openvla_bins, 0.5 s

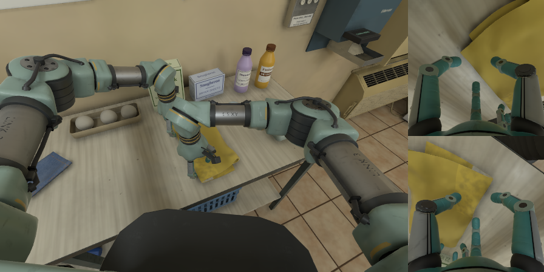R -26 94 632, 8 61 79, -94 32 -15, 63, tips 0 -39 147, 34 20 146, -34 19 147. L -112 -39 744, 8 61 79, 93 -33 16, 63, tips 0 40 147, 34 -19 147, -34 -20 147. Base. Head 5 50. Camera 1451, 0 -64 -77

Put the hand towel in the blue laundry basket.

128 132 133 128 123 122 113 128 128 128 128 128 128 128 128 128 130 132 133 126 125 123 132 128 132 128 132 126 128 124 125 128 128 128 128 128 128
